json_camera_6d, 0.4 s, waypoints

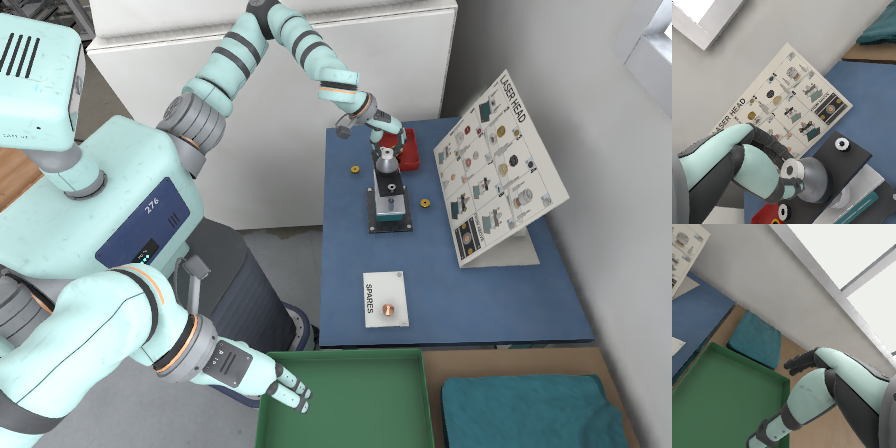R -83 195 427, 11 57 82, 91 28 -31, 81, tips 13 -10 103, 18 89 104, 3 90 105. L 121 -168 799, 11 56 82, -99 9 7, 21, tips 13 -21 104, 17 -55 105, 3 -53 106. Base. Camera 801, -11 -57 -82
{"right": {"position": [-0.083, 0.195, 0.427], "rotation": [0.406, -0.775, 0.484, 0.907, 0.279, -0.315], "gripper": 0.081, "thumb": [0.013, -0.010, 0.103], "index": [0.018, 0.089, 0.104], "middle": [0.003, 0.090, 0.105]}, "left": {"position": [0.121, -0.168, 0.799], "rotation": [0.030, 0.822, -0.569, -0.994, 0.085, 0.072], "gripper": 0.021, "thumb": [0.013, -0.021, 0.104], "index": [0.017, -0.055, 0.105], "middle": [0.003, -0.053, 0.106]}, "base": [0.000, 0.000, 0.000]}

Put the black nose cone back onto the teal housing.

{"right": {"position": [-0.083, 0.195, 0.427], "rotation": [0.406, -0.775, 0.484, 0.907, 0.279, -0.315], "gripper": 0.081, "thumb": [0.013, -0.010, 0.103], "index": [0.018, 0.089, 0.104], "middle": [0.003, 0.090, 0.105]}, "left": {"position": [0.126, -0.171, 0.802], "rotation": [-0.014, 0.822, -0.570, -0.994, 0.051, 0.097], "gripper": 0.006, "thumb": [0.014, -0.041, 0.098], "index": [0.017, -0.043, 0.101], "middle": [0.004, -0.045, 0.103]}, "base": [0.000, 0.000, 0.000]}
